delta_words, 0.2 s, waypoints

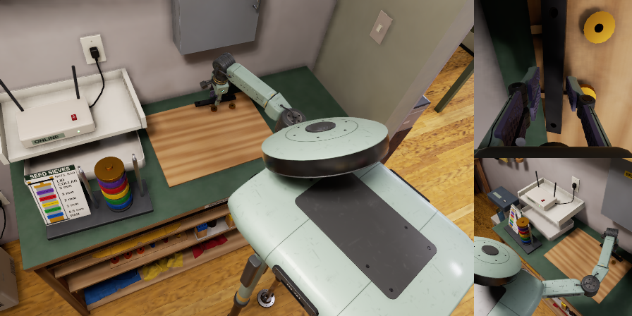R 23 1130 1166, -8 97 22, 34 24 -91, 34. Base. Camera 1975, 8 80 59, 99 -11 0

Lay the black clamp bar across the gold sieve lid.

R down 6 B500500500
